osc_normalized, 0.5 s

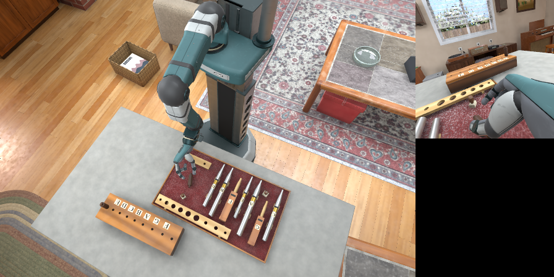R 487 169 69, 40 70 -59, 86 -50 0, 23, tips 15 21 125, 16 73 125, 6 43 75. Base. Camera 693 504 1154, -33 -31 -89, -60 80 -5

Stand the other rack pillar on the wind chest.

[-0.008, 0.007, -0.181, 0.000, 0.000, 0.000, 0.53, 0.000, 0.000, 0.000, 0.000, 0.000, 0.000, 0.000, 0.000, 0.000, 0.000, 0.000, 0.000]
